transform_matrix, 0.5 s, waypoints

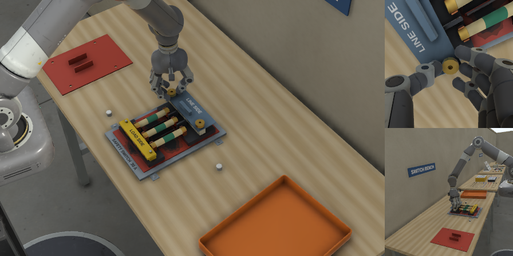R 585 170 956, 0 0 -100, -93 36 0, 27, tips 0 -23 176, 30 18 176, 0 27 179, -30 18 176. Base. Camera 135 -1093 2293, 25 61 -75, 91 -42 -4
matrix: -0.364 -0.931 0.003 0.585 -0.931 0.364 -0.001 0.170 0.000 -0.003 -1.000 0.956; gripper: 0.027; thumb: 0.000 -0.023 0.176; index: 0.030 0.018 0.176; middle: 0.000 0.027 0.179; ring: -0.030 0.018 0.176
base: 0.000 0.000 0.000

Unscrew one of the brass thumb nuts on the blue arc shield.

matrix: -0.995 -0.101 0.001 0.583 -0.101 0.995 -0.002 0.168 0.000 -0.002 -1.000 0.956; gripper: 0.038; thumb: 0.000 -0.032 0.176; index: 0.030 0.028 0.178; middle: 0.000 0.030 0.178; ring: -0.030 0.029 0.177
base: 0.000 0.000 -0.001
